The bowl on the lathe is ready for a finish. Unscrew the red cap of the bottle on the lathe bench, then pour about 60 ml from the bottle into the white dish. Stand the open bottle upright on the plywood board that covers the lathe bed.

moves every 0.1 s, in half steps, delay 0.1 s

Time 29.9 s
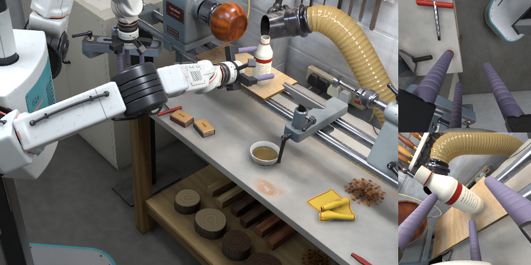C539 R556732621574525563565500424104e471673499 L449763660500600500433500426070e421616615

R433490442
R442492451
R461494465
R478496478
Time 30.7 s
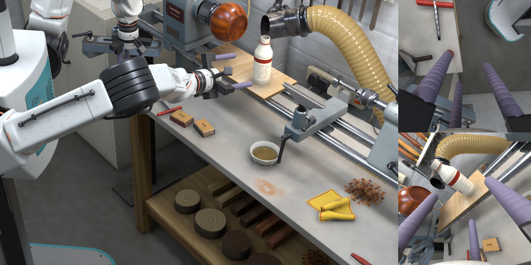C539 R538730606574525563565500424104e468662486 L449764660500600500433500426070e421616616

hold
hold
hold
hold
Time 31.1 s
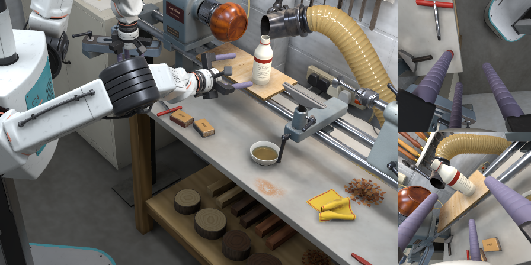C539 R538730606574525563565500424104e468662486 L449763660500600500433500426070e421616615

hold
hold
hold
hold
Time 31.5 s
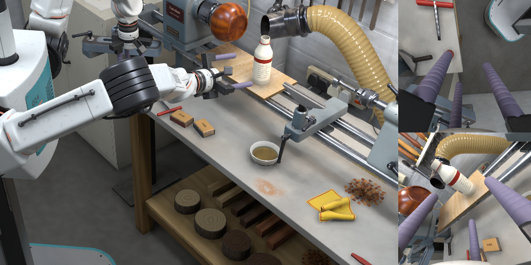C539 R538730606574525563565500424104e468662486 L449763660500600500433500426070e421616615

hold
hold
hold
hold
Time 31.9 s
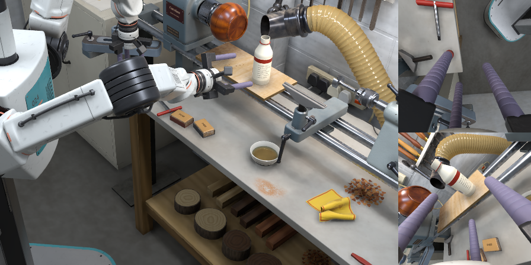C539 R538730606574525563565500424104e468662486 L449763660500600500433500426070e421616615

done
